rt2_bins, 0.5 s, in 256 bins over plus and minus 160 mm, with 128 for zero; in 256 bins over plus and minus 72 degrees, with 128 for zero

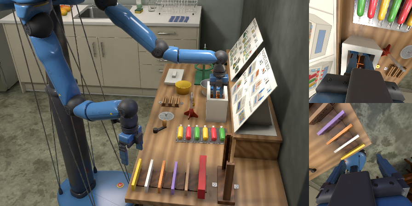R 520 -248 195, 0 0 -100, 0 -100 0, 94. L 628 417 155, 1 0 -100, -92 -40 0, 24. Base. Camera 1141 -1042 1063, -45 72 -53, 86 52 -3

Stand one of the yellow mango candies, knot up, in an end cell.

0 128 128 128 128 128 128 0 105 105 153 129 128 198 198 128 128 128
